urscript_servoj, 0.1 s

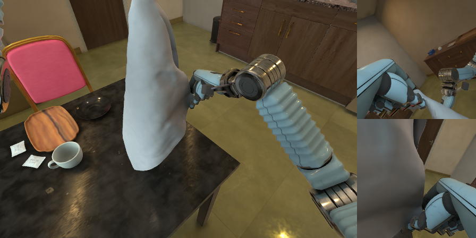R joints 40 29 -21 114 39 -80 37, 551 -12 1011, -11 29 -95, 94 34 0, 0, tips 18 75 126, 19 89 126, 7 69 67, -10 64 58, -22 62 51. L joints 76 45 -2 75 109 -101 -33, 506 101 1307, 1 -26 -96, -4 96 -26, 0, tips 20 -81 126, 18 -93 127, 6 -63 73, -10 -65 58, -22 -63 51. Torso joints 419. Head 3 46. Camera 119 4 1378, 69 4 -72, 5 -100 0
servoj([0.7046, 0.5016, -0.3579, 1.9846, 0.6741, -1.3910, 0.6375]) # right
rq_move(255) # right
set_thumb([0.018, 0.075, 0.126]) # right
set_index([0.019, 0.089, 0.126]) # right
set_middle([0.007, 0.069, 0.067]) # right
set_ring([-0.010, 0.064, 0.058]) # right
set_little([-0.022, 0.062, 0.051]) # right
servoj([1.3181, 0.7825, -0.0422, 1.3038, 1.9084, -1.7677, -0.5762]) # left
rq_move(255) # left
set_thumb([0.020, -0.081, 0.126]) # left
set_index([0.018, -0.093, 0.127]) # left
set_middle([0.006, -0.063, 0.073]) # left
set_ring([-0.010, -0.065, 0.058]) # left
set_little([-0.022, -0.063, 0.051]) # left
set_torso([0.419])
set_head([0.0527, 0.8026])

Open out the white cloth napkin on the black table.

servoj([0.7067, 0.5019, -0.3573, 1.9877, 0.6725, -1.3921, 0.6387]) # right
rq_move(254) # right
set_thumb([0.018, 0.093, 0.118]) # right
set_index([0.023, 0.069, 0.118]) # right
set_middle([0.007, 0.069, 0.066]) # right
set_little([-0.021, 0.062, 0.051]) # right
servoj([1.3076, 0.7918, -0.0358, 1.3167, 1.9077, -1.7636, -0.5676]) # left
set_thumb([0.018, -0.102, 0.116]) # left
set_index([0.022, -0.070, 0.117]) # left
set_middle([0.008, -0.063, 0.072]) # left
set_little([-0.021, -0.063, 0.051]) # left
set_head([0.0541, 0.8029])
